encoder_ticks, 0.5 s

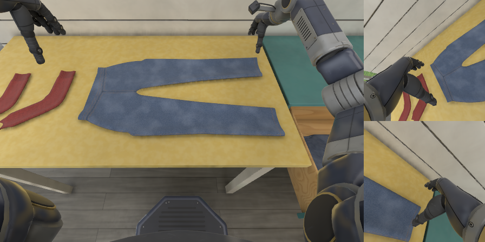R joints 29 83 -63 41 60 -62 7, 743 -298 907, 4 -1 -100, 100 2 4, 96, tips 15 -12 123, 21 106 124, 4 106 125, -13 107 122, -28 104 102. L joints 67 93 -51 97 80 -96 27, 485 327 1063, 0 0 -100, -100 0 0, 96, tips 15 12 123, 21 -106 124, 4 -106 125, -13 -107 122, -28 -104 102. Torso joints 465. Base. Head 0 58. Camera 103 0 1312, 53 0 -85, 0 -100 0
2380,2995,1328,2515,2729,1338,2131,96,15,-12,123,21,106,124,4,106,125,-13,107,122,-28,104,102,2810,3106,1469,3152,2953,957,2350,96,15,12,123,21,-106,124,4,-106,125,-13,-107,122,-28,-104,102,465,0,0,2048,2048,2708

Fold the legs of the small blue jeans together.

2383,2991,1329,2506,2725,1336,2137,96,15,-12,123,21,106,124,4,106,125,-13,107,122,-28,104,102,2810,3106,1469,3152,2952,957,2350,96,15,12,123,21,-106,124,4,-106,125,-13,-107,122,-28,-104,102,466,0,0,2048,2047,2707
